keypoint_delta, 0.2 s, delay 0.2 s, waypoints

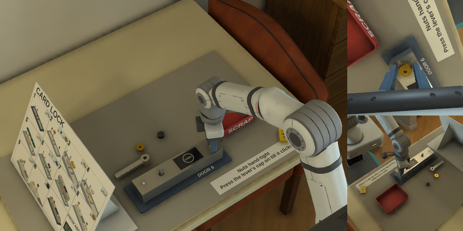R 67 1390 982, 1 100 -1, 14 -1 -99, 33. Camera 2261, -3 79 62, 100 3 0

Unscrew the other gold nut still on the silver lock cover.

R500500500521499479479500520
